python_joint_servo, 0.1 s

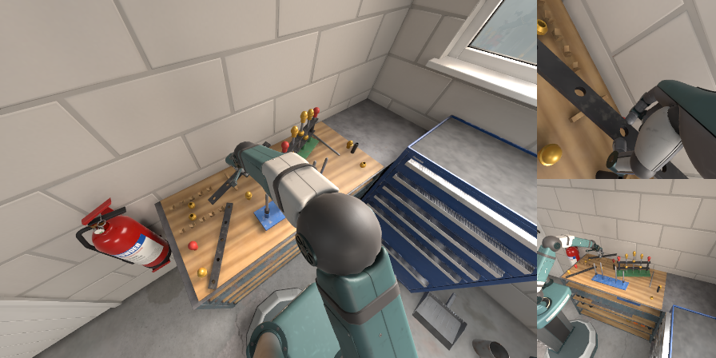R joints -81 40 83 20 -26, 167 671 173, 26 2 -96, -19 98 -4, 14, tips 18 25 109, 17 65 110, 6 45 63. Torso joints 651. Base. Head 53 54. Camera -16 232 763, 35 47 -81, 80 -60 0
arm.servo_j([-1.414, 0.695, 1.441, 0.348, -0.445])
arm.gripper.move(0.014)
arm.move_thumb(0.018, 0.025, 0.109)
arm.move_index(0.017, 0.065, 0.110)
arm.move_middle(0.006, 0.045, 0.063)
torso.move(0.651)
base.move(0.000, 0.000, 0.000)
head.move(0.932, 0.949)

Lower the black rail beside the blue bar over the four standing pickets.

arm.servo_j([-1.407, 0.809, 1.317, 0.355, -0.406])
arm.gripper.move(0.000)
arm.move_thumb(0.017, 0.047, 0.095)
arm.move_index(0.022, 0.040, 0.094)
